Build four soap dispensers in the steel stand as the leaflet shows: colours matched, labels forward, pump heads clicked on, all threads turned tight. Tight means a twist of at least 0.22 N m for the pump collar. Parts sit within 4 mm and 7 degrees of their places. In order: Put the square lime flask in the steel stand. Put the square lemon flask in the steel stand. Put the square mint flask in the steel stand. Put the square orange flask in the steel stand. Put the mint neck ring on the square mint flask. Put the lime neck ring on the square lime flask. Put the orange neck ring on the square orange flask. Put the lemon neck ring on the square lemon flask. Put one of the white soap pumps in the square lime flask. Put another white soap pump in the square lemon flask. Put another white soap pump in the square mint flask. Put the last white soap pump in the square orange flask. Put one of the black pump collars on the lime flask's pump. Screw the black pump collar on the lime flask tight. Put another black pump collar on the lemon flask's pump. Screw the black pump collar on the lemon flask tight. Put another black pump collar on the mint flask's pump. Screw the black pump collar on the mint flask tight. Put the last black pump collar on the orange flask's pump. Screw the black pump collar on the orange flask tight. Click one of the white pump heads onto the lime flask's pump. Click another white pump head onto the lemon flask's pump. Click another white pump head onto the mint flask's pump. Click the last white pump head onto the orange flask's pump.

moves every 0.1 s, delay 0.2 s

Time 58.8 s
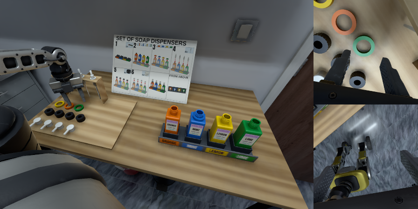C541 R583510251500600500580500440110e605487190 L407606369500600499590500545050e393531301 E537542

hold
L500500500
hold
L500501500
L501504500
L501509500
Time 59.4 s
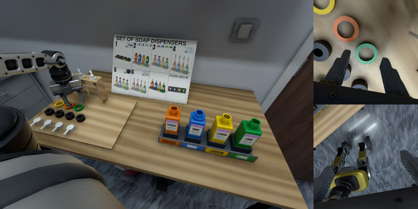C541 R583510251500600500580500440110e605487190 L405608369500600500589500545050e393531301 E537542

L501513500
L500513500
L500510500
L500506500
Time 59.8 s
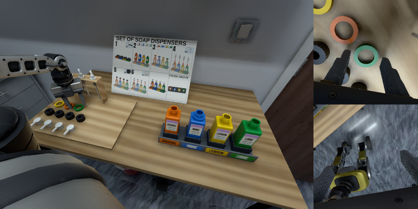C541 R583510251500600500580500440110e605487190 L406612369500600500589500545050e394531303 E537542

hold
hold
L500500500500500500479
hold
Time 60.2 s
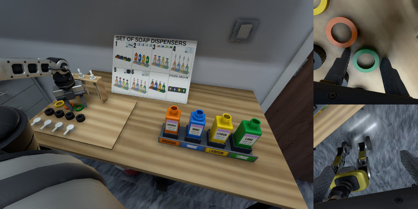C541 R583510251500600500580500440110e605487190 L406615369500600500589500545050e395532304 E537542

hold
hold
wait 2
L501494500
L502486500
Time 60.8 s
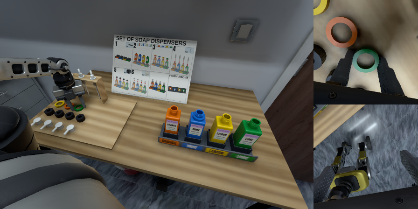C541 R583510251500600500580500440110e605487190 L406615369500600500589500545040e395532304 E537542

L506476498
L513470496500501500500
L525471492e495500493
L536476489499502500500e497503496
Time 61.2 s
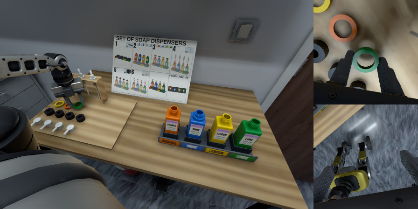C541 R583510251500600500580500440110e605487190 L407609369500600501589500545040e393531302 E537542

L544481488499503500500
L548484486500504500500
L550486485500504500500
L551487485499504499500
